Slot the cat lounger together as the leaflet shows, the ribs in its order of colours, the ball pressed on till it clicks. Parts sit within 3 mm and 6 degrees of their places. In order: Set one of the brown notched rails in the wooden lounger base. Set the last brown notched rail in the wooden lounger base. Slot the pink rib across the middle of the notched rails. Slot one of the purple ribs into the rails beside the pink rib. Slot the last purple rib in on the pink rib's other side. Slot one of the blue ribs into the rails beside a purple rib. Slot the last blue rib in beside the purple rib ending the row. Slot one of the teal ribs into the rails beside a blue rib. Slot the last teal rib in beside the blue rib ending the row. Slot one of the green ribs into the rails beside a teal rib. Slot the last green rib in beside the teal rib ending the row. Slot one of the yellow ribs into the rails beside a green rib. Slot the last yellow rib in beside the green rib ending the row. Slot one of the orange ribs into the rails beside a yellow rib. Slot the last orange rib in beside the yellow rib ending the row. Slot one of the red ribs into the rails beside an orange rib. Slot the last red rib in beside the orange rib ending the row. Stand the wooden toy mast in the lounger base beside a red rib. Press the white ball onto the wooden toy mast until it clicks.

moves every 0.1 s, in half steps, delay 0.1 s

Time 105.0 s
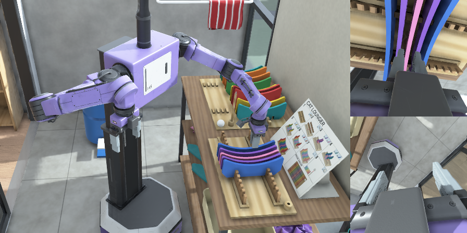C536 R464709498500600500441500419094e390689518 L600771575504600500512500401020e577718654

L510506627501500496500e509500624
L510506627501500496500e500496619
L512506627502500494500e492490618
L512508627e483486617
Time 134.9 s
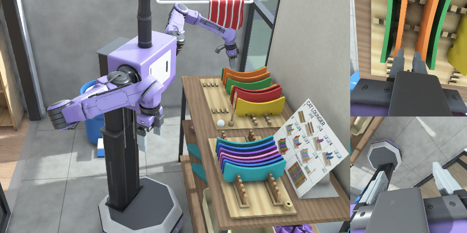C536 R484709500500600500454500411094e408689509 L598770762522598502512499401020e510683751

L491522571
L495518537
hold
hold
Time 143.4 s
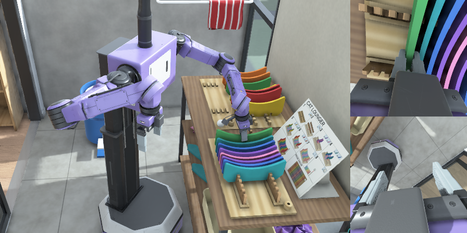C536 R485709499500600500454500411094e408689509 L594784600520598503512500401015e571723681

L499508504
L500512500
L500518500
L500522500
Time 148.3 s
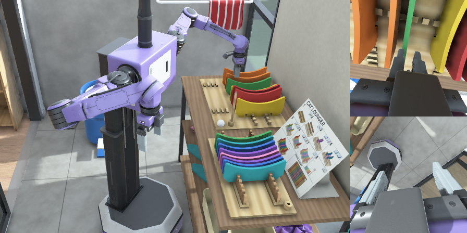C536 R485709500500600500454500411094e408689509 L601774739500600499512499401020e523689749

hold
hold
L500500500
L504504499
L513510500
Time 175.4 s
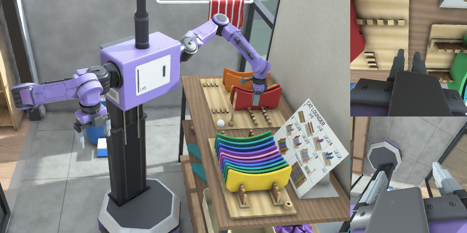C536 R435709500500600500426500433094e368689536 L615768658502600500495500400019e563683717

L514504620
L509504599501504503500
L508502567
L505502534
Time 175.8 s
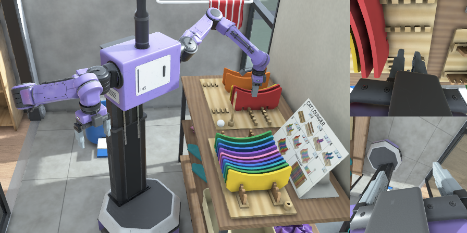C536 R435709500500600500426500433094e368689536 L618769679500600500492500400019e554678721

hold
L500500500
hold
hold
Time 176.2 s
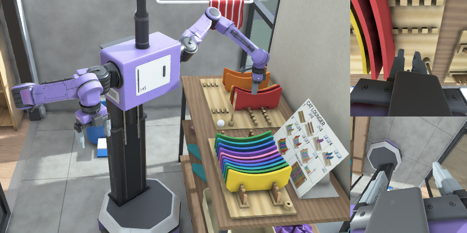C536 R435709500500600500426500433094e368689536 L618769684500600500491500400019e553678722

B500500505
B500500519
L499500502 B500500538
R504500501 B500500553
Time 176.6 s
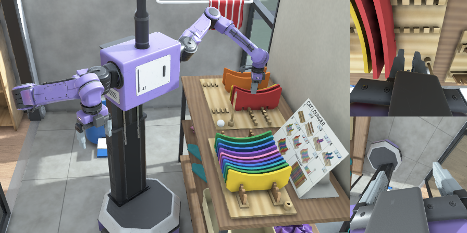C536 R438709499500600500427500432094e369689534 L617769686500600500493500400019e551678724

L501502504 B500500557
B500500552
B500500538
B500500519
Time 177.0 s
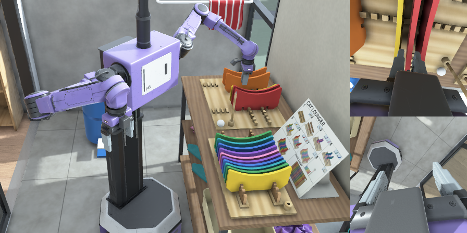C536 R460709498500600500438500421094e386689521 L607769711500600500509500400019e536678737

R497500497
R497500497 L499498496
hold
hold
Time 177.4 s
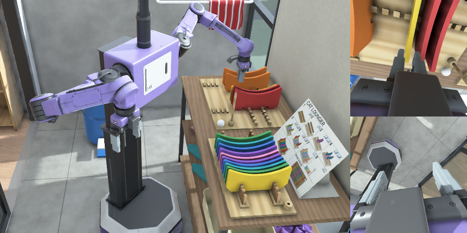C536 R464709497500600500441500419094e390689518 L604769716500600500512500401019e532678739

hold
hold
hold
L515514501
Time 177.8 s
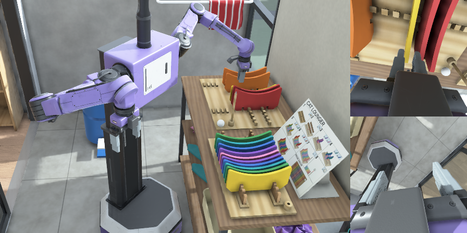C536 R464709497500600500441500419094e390689518 L604769715500600500512500401019e532678739

L533532503
L553552506
L565562508
L571568509
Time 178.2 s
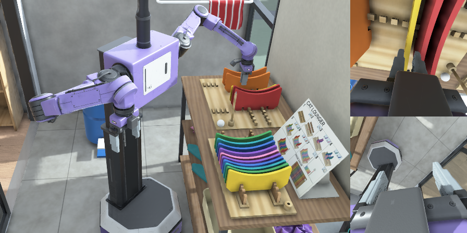C536 R464709497500600500441500419094e390689518 L610775716500600500512500401019e537681738

L571568509
L562562505
L551554506
L537544505
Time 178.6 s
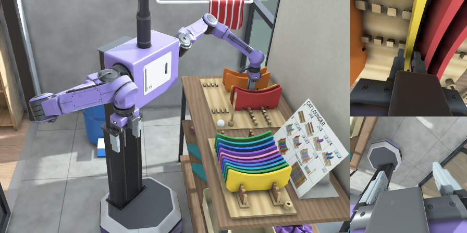C536 R464709497500600500441500419094e390689518 L622787717499600500512500401019e550691733

L526536505
L514522503
L506510500
hold
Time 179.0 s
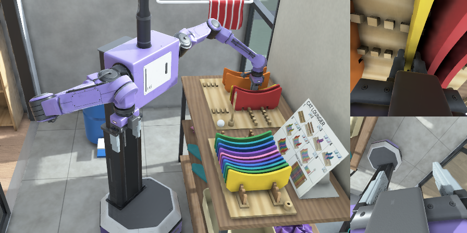C536 R464709497500600500441500419094e390689518 L627793718500600500512500401019e555696730

hold
hold
L500500500500500500487
hold
hold
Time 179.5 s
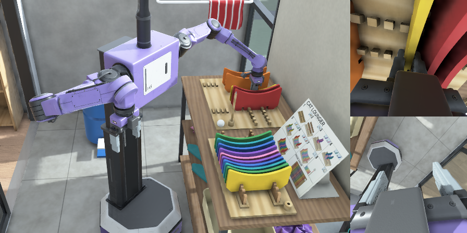C536 R464709497500600500441500419094e390689518 L627793718500600500512500401015e555696729

hold
L500484500
L500458500
L500422500
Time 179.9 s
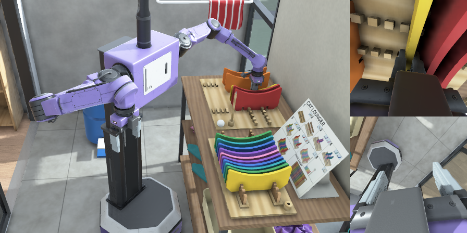C536 R464709497500600500441500419094e390689518 L627792718500600500512500401015e555696730

L500392500
L498372499
L500366500
L498368493e472472513
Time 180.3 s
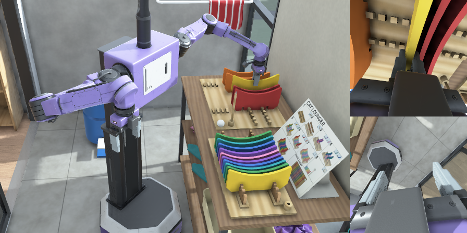C536 R464709497500600500441500419094e390689518 L627772718500600500512500401015e550691733

L493372478
L483390452
L476412419
L468436395
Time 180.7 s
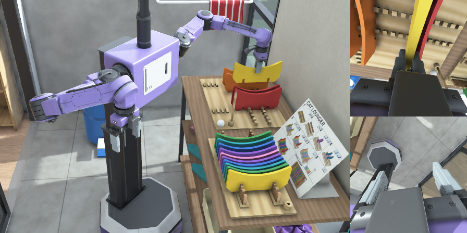C536 R464709497500600500441500419094e390689518 L625751713500600500512500401015e545686736

L464448381
L463454378
L461456378
L462458376
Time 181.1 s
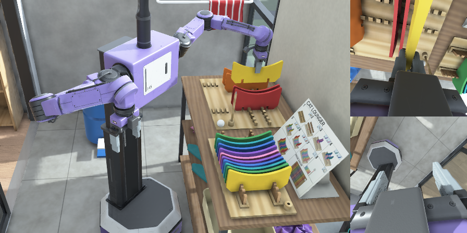C536 R464709497500600500441500419094e390689518 L619741692500600501512501401015e546686735

L460464375
L460472373
L460484373
L462500374
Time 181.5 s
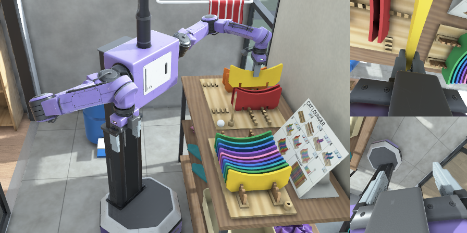C536 R464709497500600500441500419094e390689518 L612735669500600500512500401015e553690731

L462518376
L463540383
L465560390
L467574397
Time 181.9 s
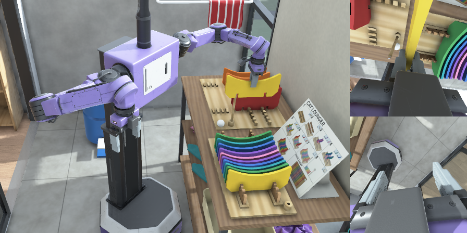C536 R464709497500600500441500419094e390689518 L605739647500600501512501401015e564697721

L466580399
L467584401
L469586402
L469586402
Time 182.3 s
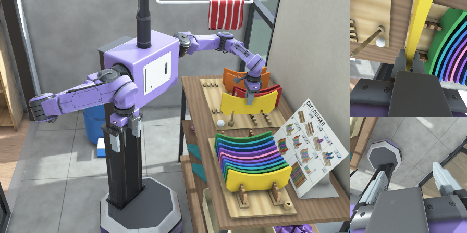C536 R464709497500600500441500419094e390689518 L599753629500600501512501401015e572705709

L469584402
L472576411
L478564426e510542438
L486544450e503534456
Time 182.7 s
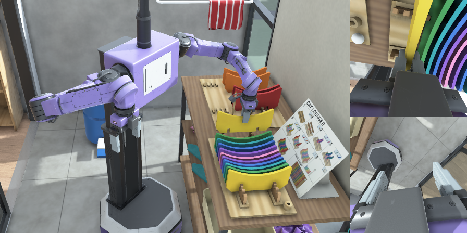C536 R464709497500600500441500419094e390689518 L594768611500600501512501401015e577713695

L492524476
hold
hold
hold
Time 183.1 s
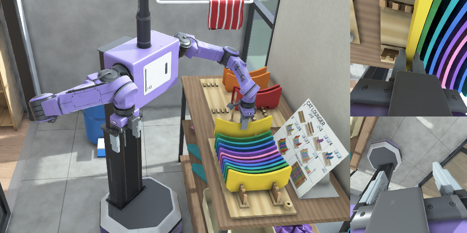C536 R464709497500600500441500419094e390689518 L592772607500600500512500401015e578718689

hold
L502508501502502501500
L501518503
L501528503
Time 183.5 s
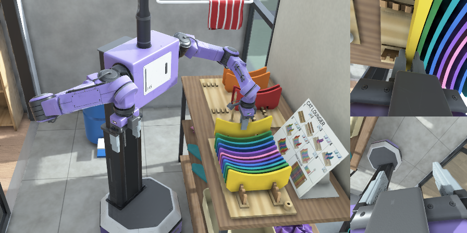C536 R464709497500600500441500419094e390689518 L592773607500600501512501401015e578718689

L499532502
L501532504501500498500
L499532504
L499528502
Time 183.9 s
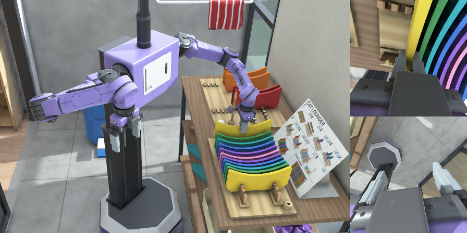C536 R464709497500600500441500419094e390689518 L592778607500600501511501401015e577719689

L501520498
L502512494
L502508494
L501506498
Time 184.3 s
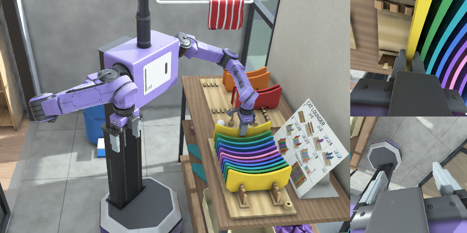C536 R464709497500600500441500419094e390689518 L592782607500600501511501401015e577720689

L499506502
L500508506e496508505
L500506506
L501508504
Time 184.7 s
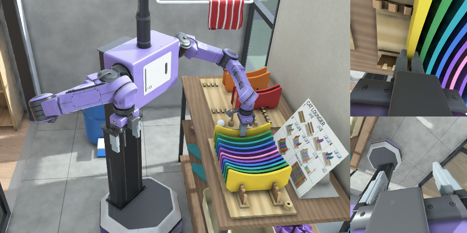C536 R464709497500600500441500419094e390689518 L592783607500600501511501401011e577721689

L501510503
L502518501
L502524501
L501528503
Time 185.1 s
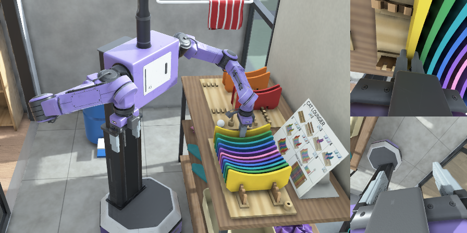C536 R463709497500600500441500419094e390689518 L592785607500600501511501401011e576722689

L501526503
L499516502
L499508502
hold
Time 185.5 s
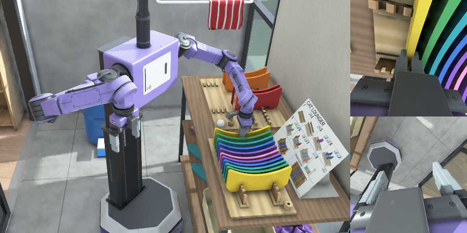C536 R463709497500600500441500419094e390689518 L592787607500600500511500401011e576723688

hold
hold
hold
L501508503502500501510
L501508503502500501509
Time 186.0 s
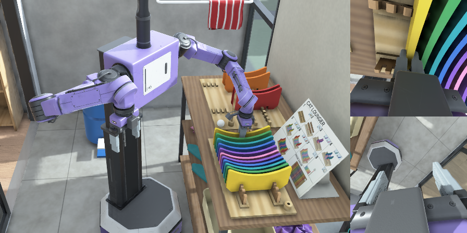C536 R463709497500600500441500419094e390689518 L592787607500600501511500401011e576723688

hold
hold
L498484499
L498458499e503490503
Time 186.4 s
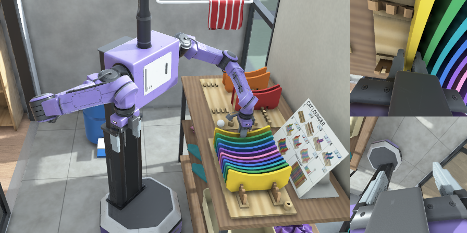C536 R464709497500600500441500419094e390689518 L592788607500600501511501401021e576723688

L500426500e507478505
L501400504e511462510
L503390522e510452525
L501398551e501448549
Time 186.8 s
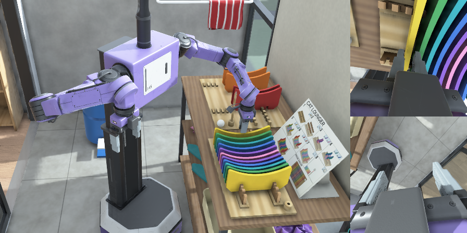C536 R464709497500600500441500419094e390689518 L592774608500600501511501401020e577719689

L503416582e488450576
L505436604e474448597
L505450617e461448603
L505454621e450446603
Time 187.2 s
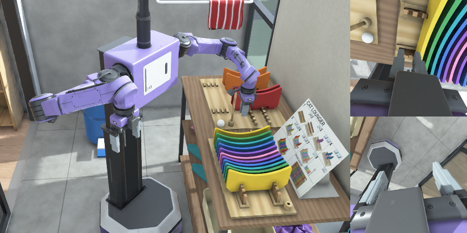C536 R464709497500600500441500419094e390689518 L593760622501600501511501401020e576710701

L505456621e441442600
L505458621e432440595
L505462623
L504472625
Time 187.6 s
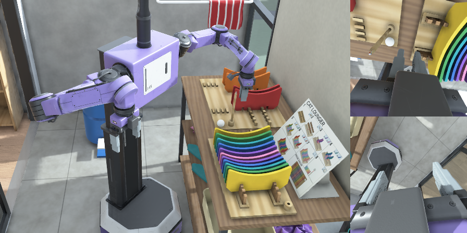C536 R464709497500600500441500419094e390689518 L594752644500600501511501401020e565700720

L505486627500500500500
L505500627
L505510627
L505516627
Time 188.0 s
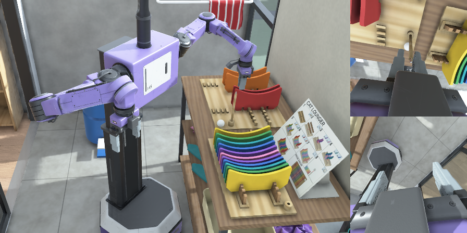C536 R464709497500600500441500419094e390689518 L595750667501600500511500401020e549688734

L506522625
L504526625
L505530623
L505530623500500500500
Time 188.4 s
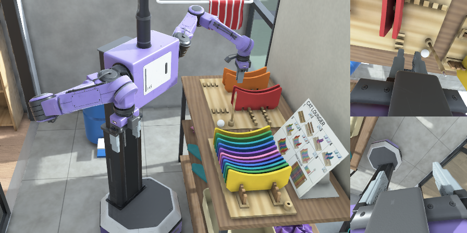C536 R464709497500600500441500419094e390689518 L596754689500600500511500401020e533682740

L505530623
L505530623
L507532624
L507532624
